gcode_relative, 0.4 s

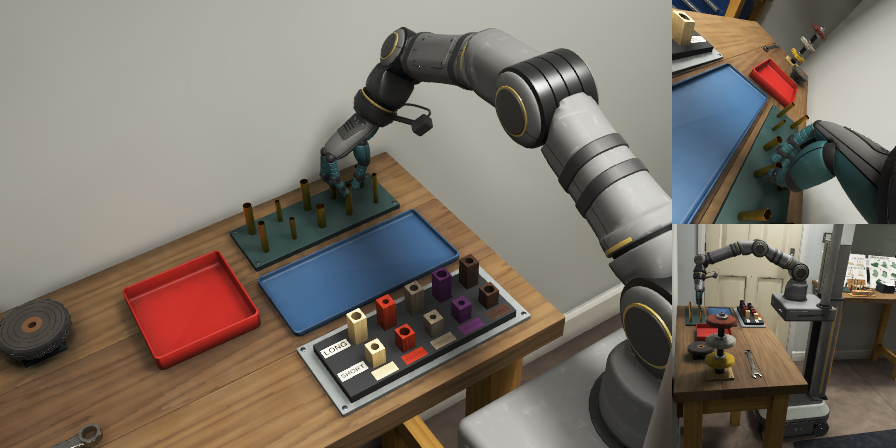R 608 67 886, 0 0 -100, 24 97 0, 5, tips 13 29 104, 20 46 105, 6 47 105. Base. Camera -251 511 1673, 67 -33 -67, -50 -86 -8

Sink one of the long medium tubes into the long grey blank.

G91 G1 X-0.8 Y0.5 Z10.4 A0.0 B0.0 C0.0 S0.9
